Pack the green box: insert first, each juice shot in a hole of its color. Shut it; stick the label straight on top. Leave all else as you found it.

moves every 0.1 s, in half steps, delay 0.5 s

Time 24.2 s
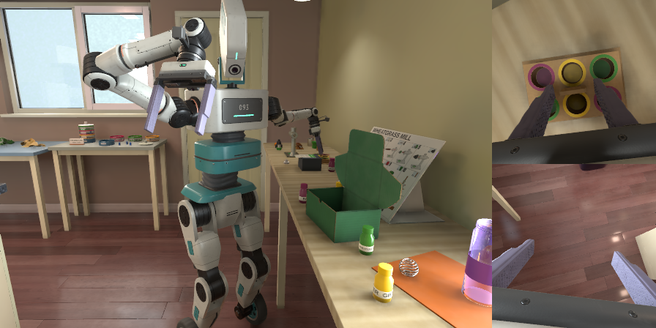C514 R458521421483587455407500536128e399484465 L625593717526596492471500404065e550532674

hold
hold
hold
L500500500500500500497
hold
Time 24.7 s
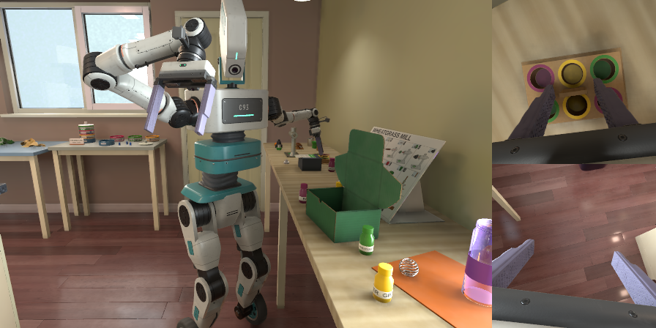C514 R458521421483587455407500536128e399484465 L625593717526596492471500404065e551533674

hold
L500454500
L500408500
L502388499
L500394496
L499418473500498504500
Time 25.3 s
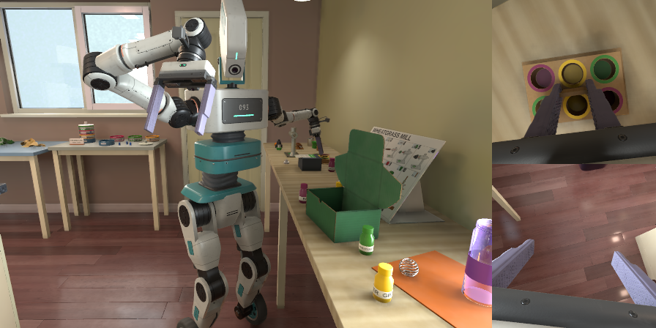C514 R458521421483587455407500536128e399484465 L625593717526596492471500404039e551533674

L498444445499496507500
L496470419498496510500e472498506
L492488400500496513500
L490496390499496514500
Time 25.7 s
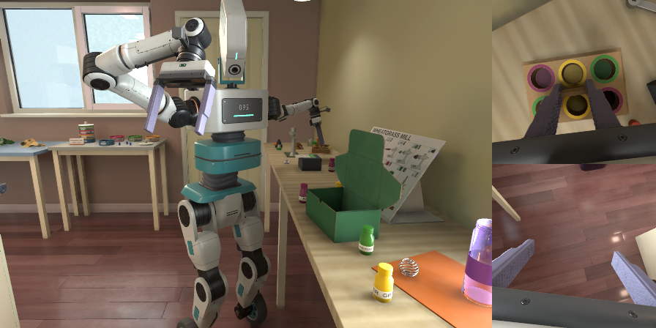C514 R458521421483587455407500536128e399484465 L625572717526596492471500404039e551523675

L487498389498494513500
L483498391499494512500e484488504
L482498392499494512500e488476504
L477498392497494511500e488466504
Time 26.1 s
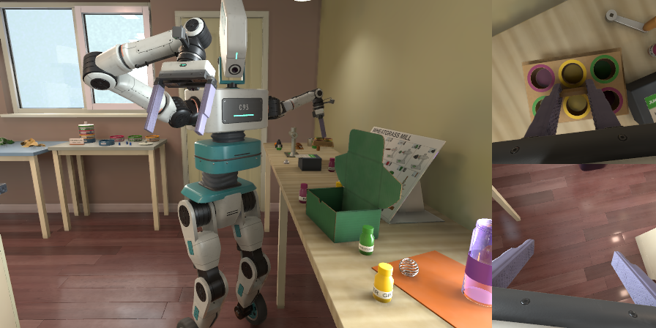C514 R458521421483587455407500536128e399484465 L625564701519598494474499403039e546521677

L474498391497496511500
L473500392498496510500
L474500391499494507500e512482498
L473500392497494508500e514470497
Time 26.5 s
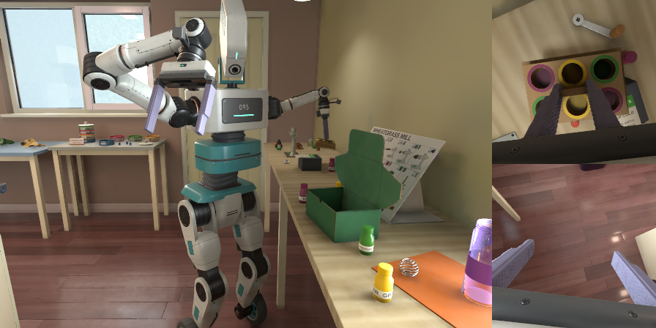C514 R458521421483587455407500536128e399484465 L621563677511599495479498402039e543520677

L468500392497494508500e522476495
L466502393499494507500
L466502393499496507500
L465500394498496505500
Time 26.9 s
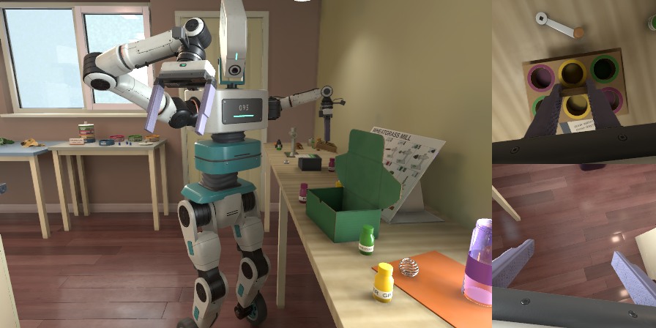C514 R459521421483587455407500536128e399484465 L616563654505600496483497402039e543515677

L463500395498494505500
L459500397498494505500e556498482
L458500398500494504500e565504477
L458498398500494504500
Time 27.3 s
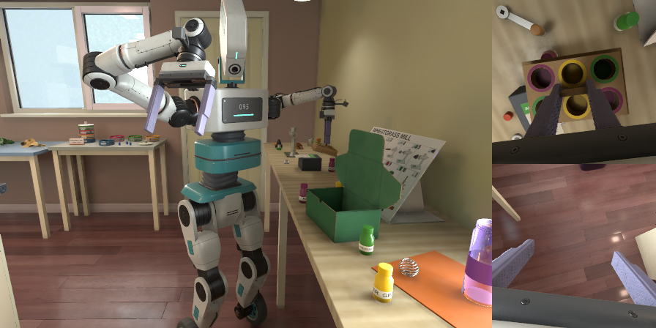C514 R458521421483587455407500536128e399484465 L608563631500600497487497401039e549511676

L454498400500494504500
L450498402
L449496403501496502500
L449496403501494502500
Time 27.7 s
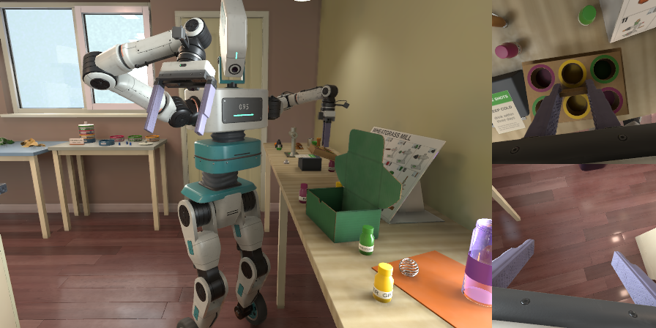C514 R458521421483587455407500536128e399484465 L599563609497600497492497400039e561510672

L447494404501494502500
L445494405501494502500
L448494405500492500500e584520372
Re500498500 L450494404502492499500e568510363
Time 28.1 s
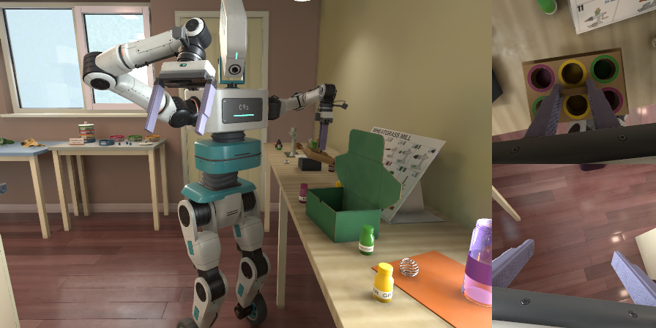C514 R458521421483587455407500536128e399484465 L590563590495600498495498400039e574510665

L451494404501494497500
L457494401502494495500
Re500502500 L459494397502494495500e519480361
L467496395502494495500e504458376
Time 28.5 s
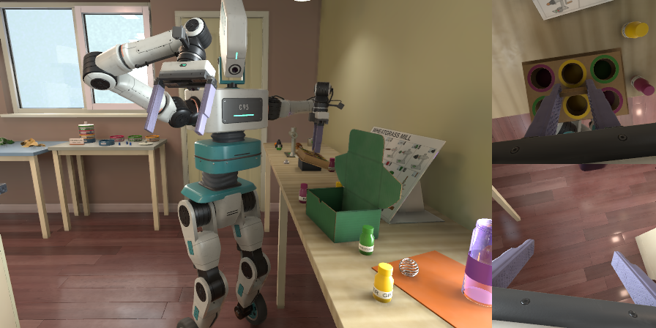C514 R459521421483587455407500536128e399484465 L577561567495600500500500400039e600515636

L478498394500494491500e492454387
L487500394499496489500e481452395
L495502392499496489500e475456405
L505504389498494488500e468468409
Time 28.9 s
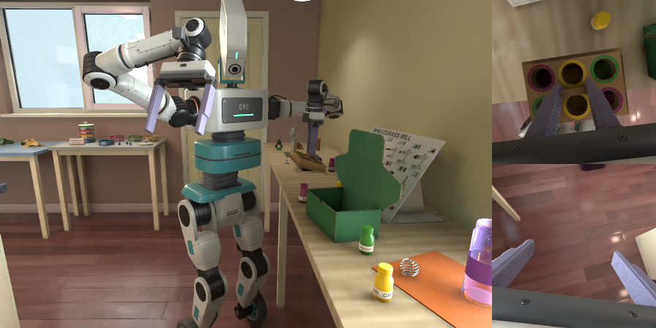C514 R459521421483587455407500536128e399484465 L567560545498600503505503400039e609514603

L512504390497494486500
L519506390497496486500
L522506391498496488500
L525508392500494487500
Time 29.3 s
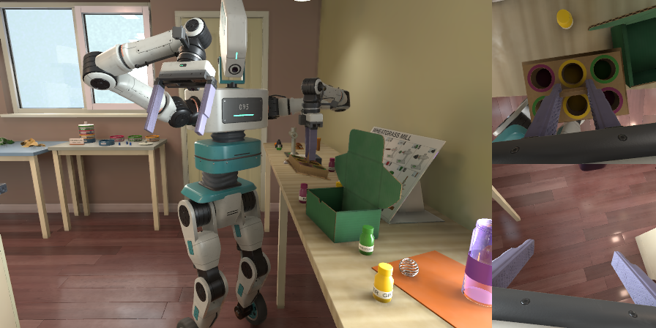C514 R458521421482587455407500536128e399484465 L564560522506600504509504400039e605504579

L526510391499494485500
L526510391497496486500
L524508399497496486500
L517504437
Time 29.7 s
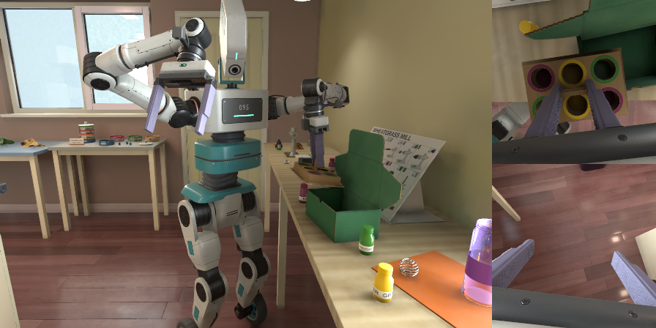C514 R458521421483587455407500536128e399484465 L567561501515599504513503401039e598502564

Le485492490
hold
hold
L520512499
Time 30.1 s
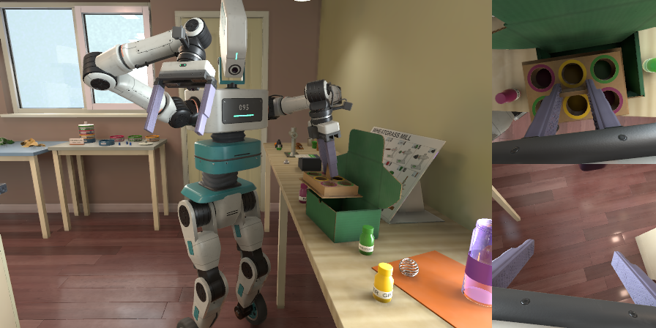C514 R458521421483587455407500536128e399484465 L572563476526596506519501402039e580502542

L535522502
L533526503
L522526502
L512528501
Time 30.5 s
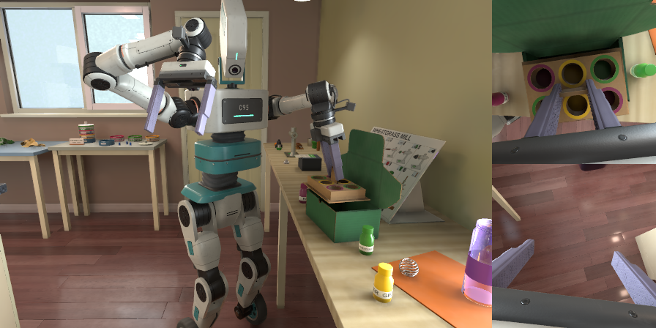C514 R459521421483587455407500536128e399484465 L573563473527596505519500402039e578501541

L504532500
L500550500
L500572500
L500580500
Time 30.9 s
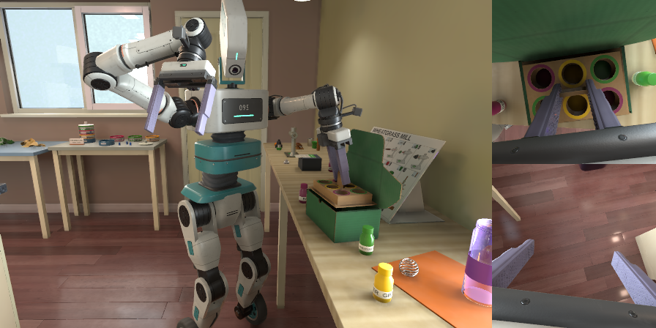C514 R459521421483587455407500536128e399484465 L579569474527596505519500402039e581504542

L499574498
L499556498
L500536500e499510498
L500516500
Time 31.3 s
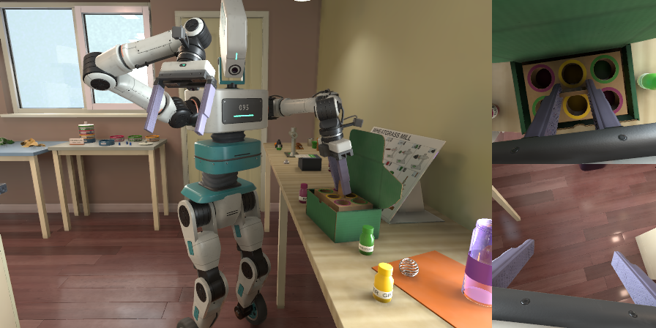C514 R458521421483587455407500536128e399484465 L579577474527596505518500402039e582508542

hold
L498500501
hold
L500500500500500500517
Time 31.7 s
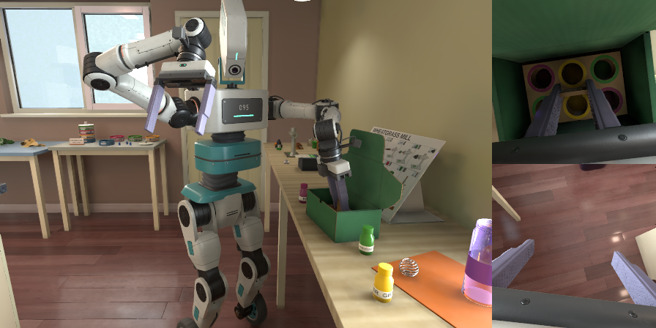C514 R458521421483587455407500536128e399484465 L579592473527596505519500402039e581517542

hold
hold
hold
hold
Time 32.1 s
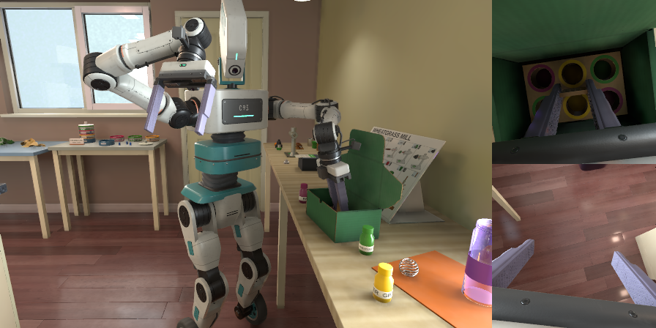C514 R458521421483587455407500536128e400484465 L579593473527596505518500402039e581517541

hold
L498492501
L496454500
L493416504501502502490
L492418527501510502500
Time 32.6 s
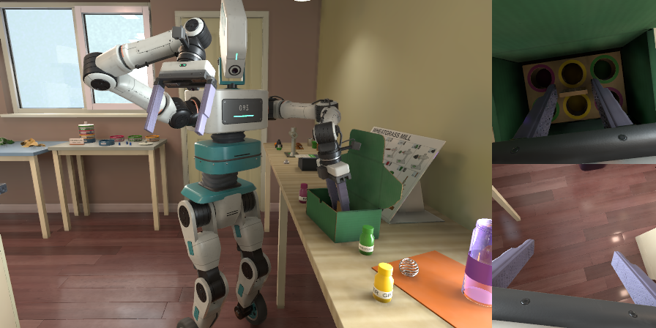C514 R458521421483587455407500536128e400484465 L579593473527596505518500402056e581517541

L492444558502518504500
L493470585500524504500
L491484599501528506500e564480584
L492488608503530505500e558484589
L494490609503530505500
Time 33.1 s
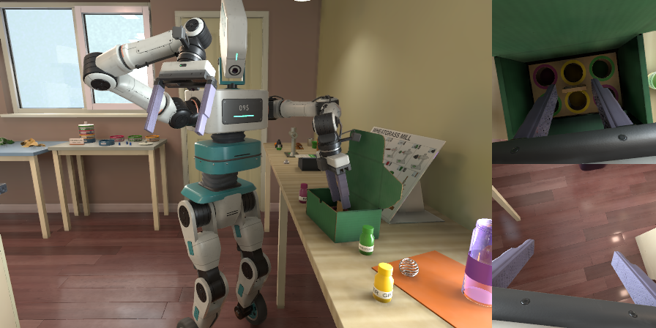C514 R458521421483587455407500536128e400484465 L578581474527596505517500401056e584510544

L503492609502532504500
L509490608502532504500
L518490608502532504500
L528492605502532504500
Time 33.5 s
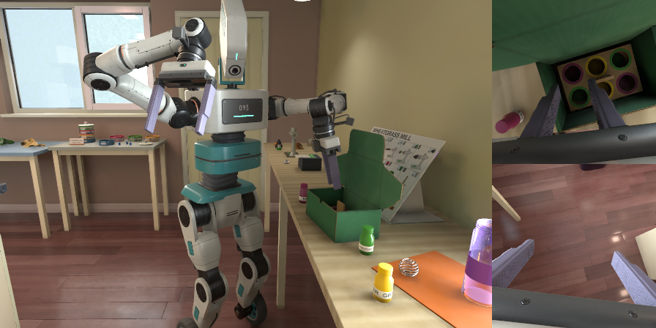C514 R459521421483587455407500536128e399484465 L577575490525597500501500400046e594507557

L537492600501534502500
L543492599501534502500e499510643
L545490598501532502500e484508649
L545488598500530500500
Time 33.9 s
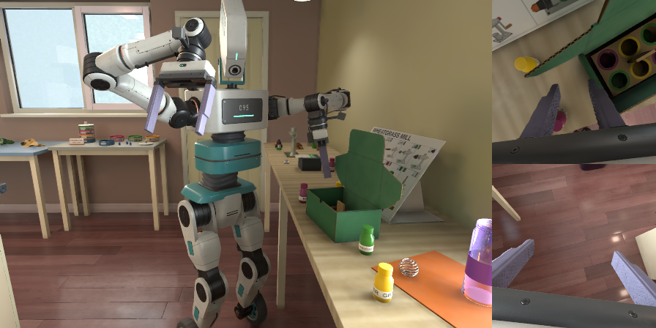C514 R458521421483587455407500536128e399484465 L577572513522597495477500403046e605506579

L547488597499532498500
L547488597499532498500
L546488596499532498500
L548488595499532498500
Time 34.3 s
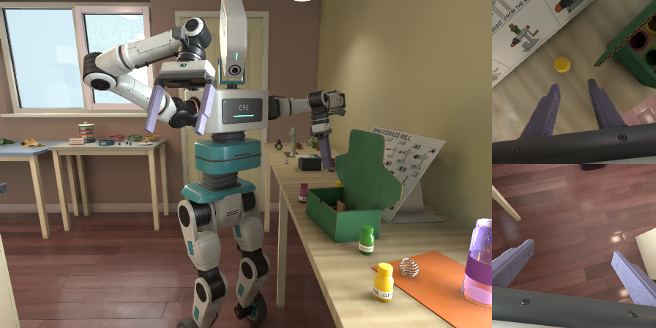C514 R459521421483587455407500536128e399484465 L586570538518598488451499413046e607508617

L550490596498532496500
L552496595498532496500e412534578
L556500593497532495500e420536558
L560506588497534495500
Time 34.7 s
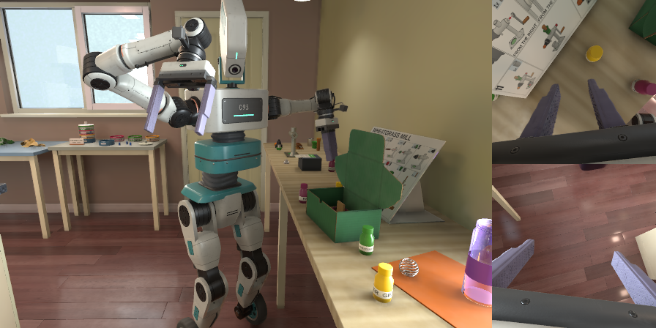C514 R458521421483587455407500536128e399484465 L595567556515597483434497425046e597513641

L564514584497536495500
L568522577494536494500
L571530571494536494500e481516508
L571532562496532493500
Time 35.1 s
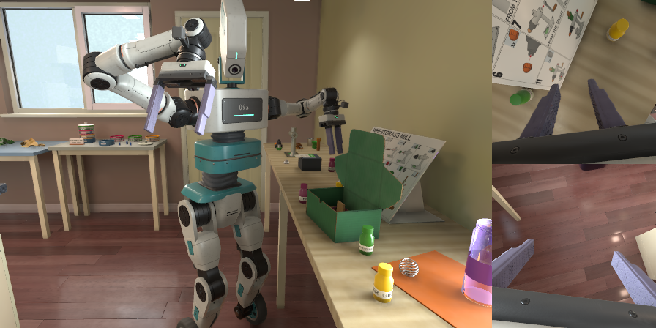C514 R458521421483587455407500536128e399484465 L607565579512596476416497446046e574522665

L546522537497520495500
hold
hold
hold
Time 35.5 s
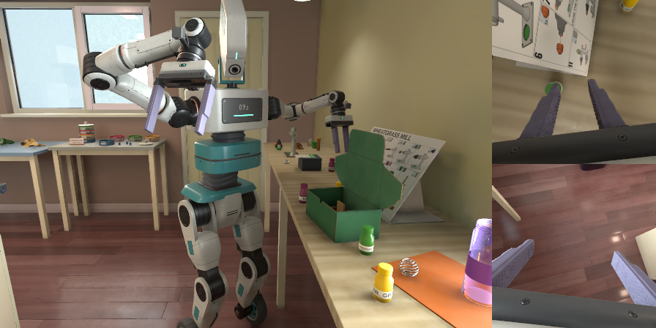C514 R458521421483587455407500536128e399484465 L619568595508595470406497466046e566525670

hold
hold
hold
L501500497
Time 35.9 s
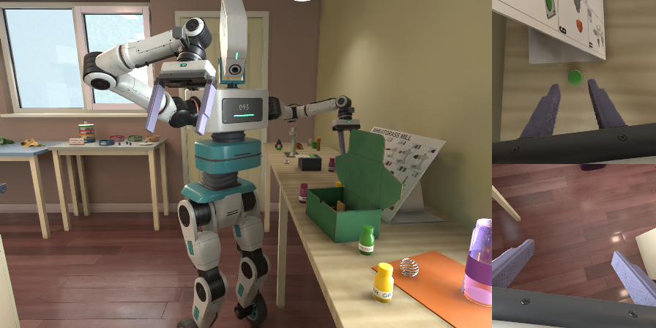C514 R458521421483587455407500536128e399484465 L629572604506594466402499482046e566526669

hold
hold
hold
L501542486
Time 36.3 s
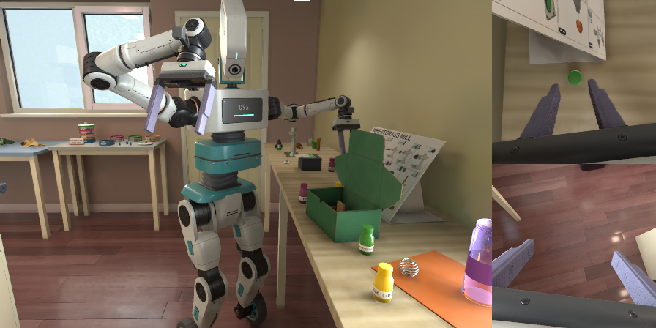C514 R458521421483587455407500536128e399484465 L629572604506594466402500481046e566526669

L504584473
L503586471e509500495
L502562478e507502496
L501532488e504502498
L501510497e500502500
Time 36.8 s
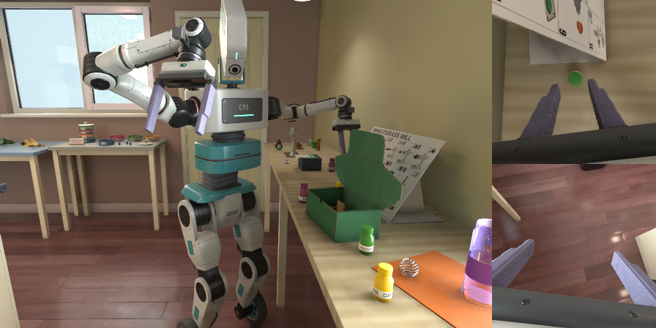C514 R458521421483587455407500536128e399484465 L629573603506594466402500481046e566526669

hold
L500500500500500500478
L500500500
hold
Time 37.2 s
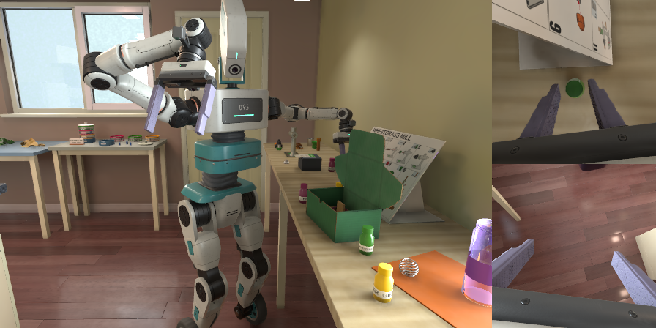C514 R459521421483587455407500536128e399484465 L630589598506594466402499482046e568526668

hold
hold
L500500500500500500496
hold
hold
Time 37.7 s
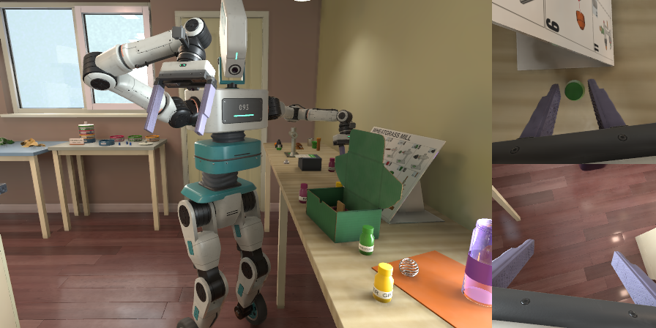C514 R458521421483587455407500536128e399484465 L630590598506594466402500481046e568526668

L500452500
L500406500
L499386498e512498493
L495392498e516498492
L470420498504490503500e505498497
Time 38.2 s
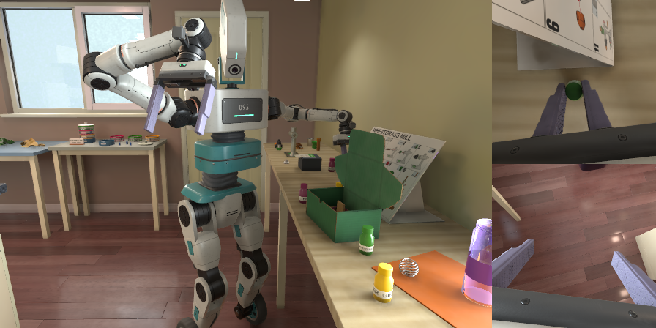C514 R458521421483587455407500536128e399484465 L630590598506594466402500481026e568526668

L440452493507480505500e491504505
L424478477508472507500
L419496459509466509500
L426508437508464507500
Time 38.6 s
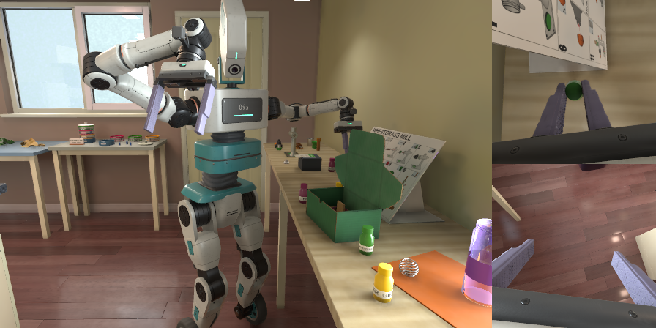C514 R458521421483587455407500536128e399484465 L629568597507594466402500481026e570525667

L436510421507464505500
L443510410505464504500
L448510405505464504500
L451508404504464503500
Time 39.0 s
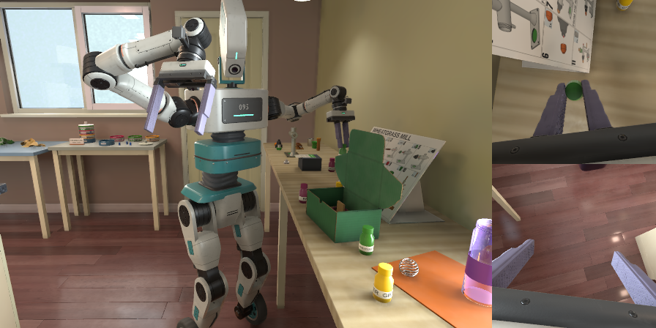C514 R458521421483587455407500536128e399484465 L614562593508596474407498462026e569524668

L453506403503464501500
L453502403500464500500
L451500404500464500500e572466367
L451498404502464499500e560460357
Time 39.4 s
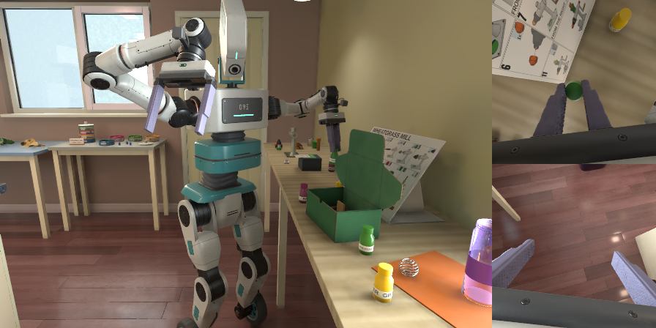C514 R458521421483587455407500536128e399484465 L602564574512598482421499439026e583518658

L451494404501464497500
L450492404498464496500
L451490404498464496500
L457488401500464496500
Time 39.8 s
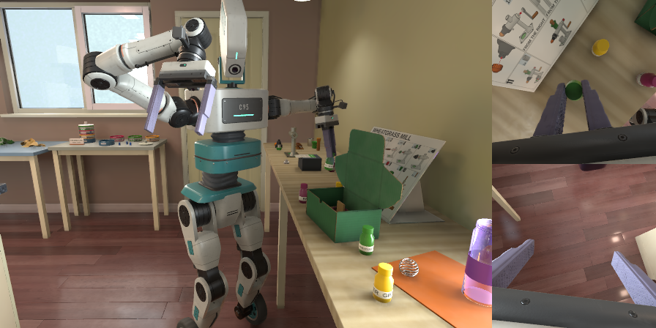C514 R459521421482587455407500536128e399484465 L591565553517598488440500420026e602511632

L460484399499464494500
L466482398496466493500e464472376
L473484397496468493500e456472390
L479488396496468493500e444464398
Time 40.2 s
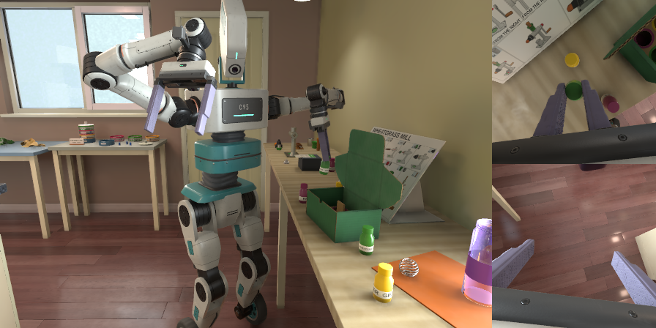C514 R458521421482587455407500536128e399484465 L581563532522597494464503407026e608504598

L483496394495466491500e435470403
L485508395494466489500e432492405
L485520404495470491500e436512416
L492518441495482496500e457508448
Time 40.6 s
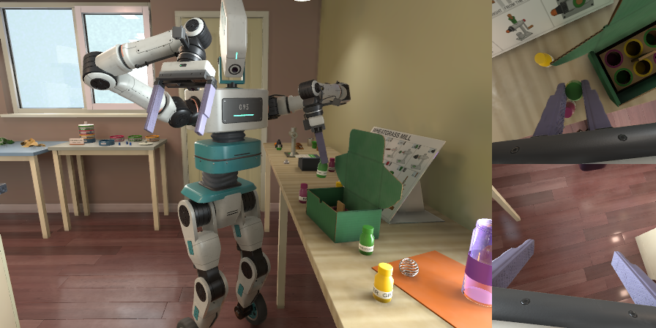C514 R458521421482587455407500536128e399484465 L573560510528596501490504401026e600498570

L499508480e488504486
Le505500504
hold
L502506499
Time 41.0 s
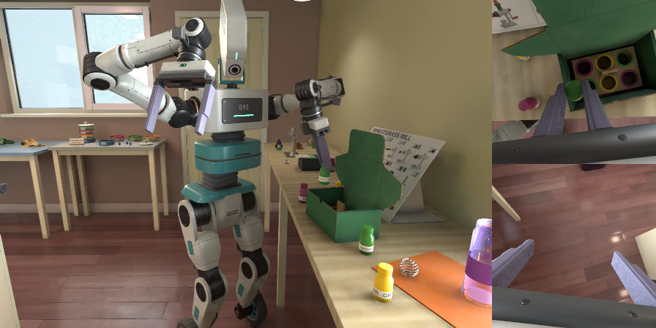C514 R458521421483587455407500536128e399484465 L570561488533594507516502401026e585496549

L502542499
L503580501
L501582502
L500564500
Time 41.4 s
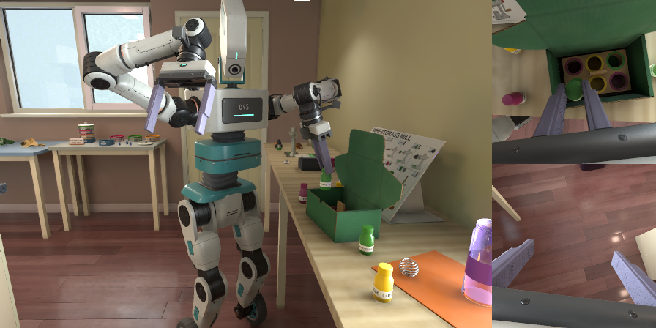C514 R459521421483587455407500536128e399484465 L569562486533594506518500402026e583496547

L497546499
L498538501e497512495
L500536500
L500540500
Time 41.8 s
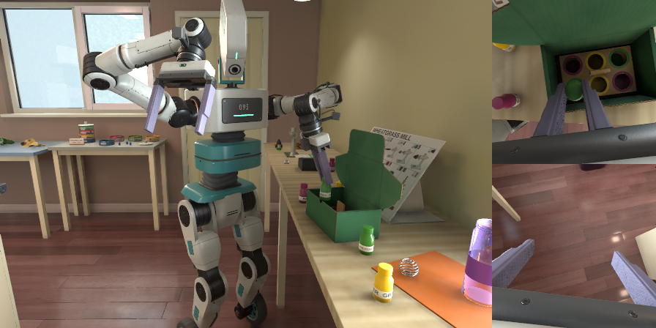C514 R458521421483587455407500536128e399484465 L570574486533594506518500402026e584501546

L500526500
L500508500
hold
hold
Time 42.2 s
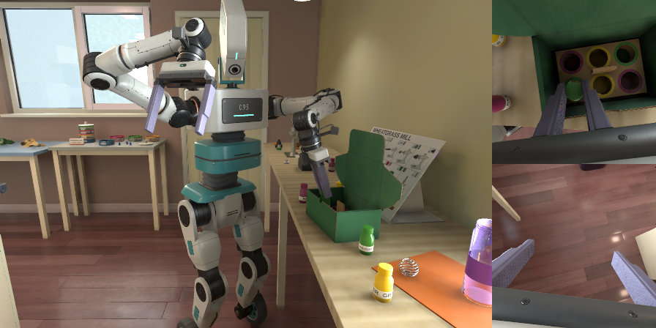C514 R458521421483587455407500536128e399484465 L570584486533594506518500402026e584506545

hold
L500500500500500500513
hold
hold
hold
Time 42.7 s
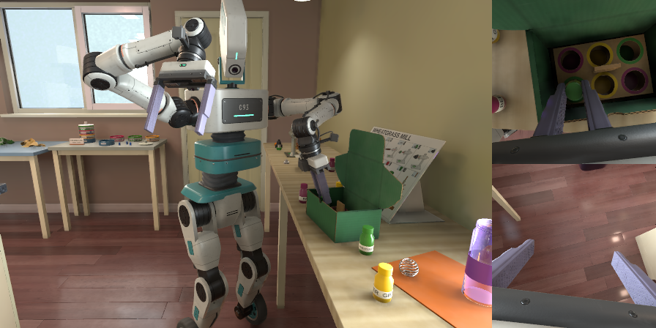C514 R458521421483587455407500536128e399484465 L569588486533594506518500402026e584509545

L500492500
L496454500
L491418505500498500507
L495428534500494500500
L506460567501490502500
L514486595500488504500e550480564
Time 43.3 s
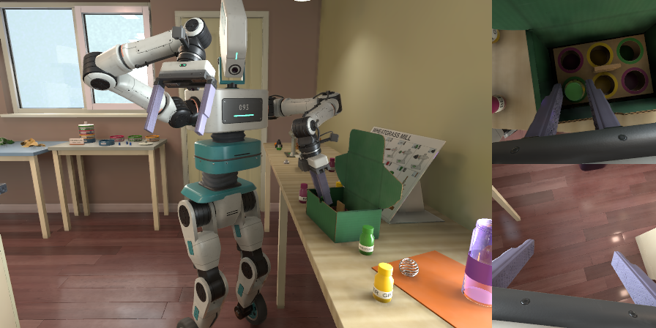C514 R458521421483587455407500536128e399484465 L569588486533594506518500402039e584509545

L516498607500486504500
L516502611502484504500
L516504611502484504500
L519504610502484504500
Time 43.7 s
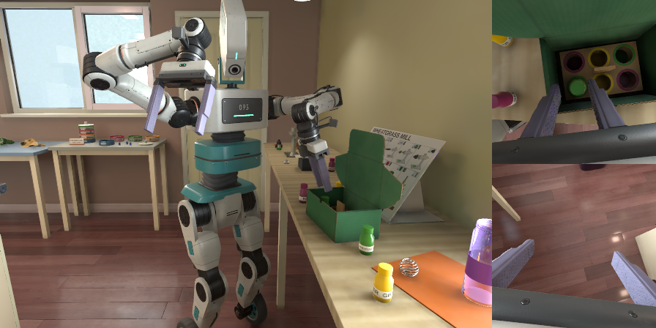C514 R458521421483587455407500536128e399484465 L568576488533594506520500402046e586503547

L526504609502484504500
L535502608502484504500
L540502606502484504500e525504616
L545504603502484504500
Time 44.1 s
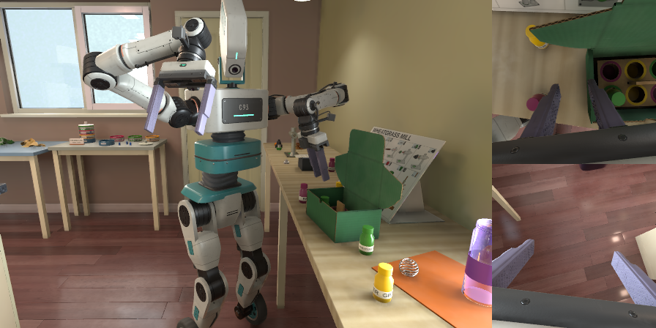C514 R458521421483587455407500536128e399484465 L572574513530595509531500405046e600500568

L547504602504484503500
L550502600503484501500
L550502598503484501500
L549502601503484501500
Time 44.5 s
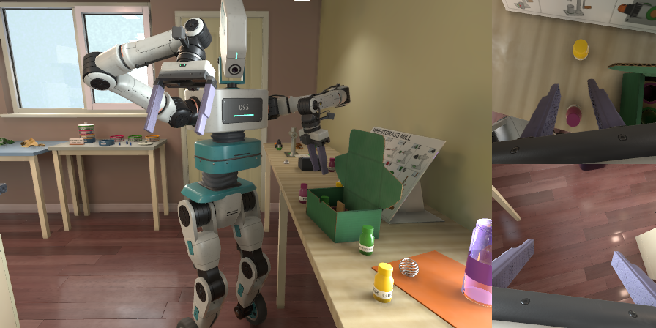C514 R458521421483587455407500536128e399484465 L578574536526596512541500409046e607502591

L548502599503484501500
L546500600502484499500
L546498600502484499500
L542498602504484498500
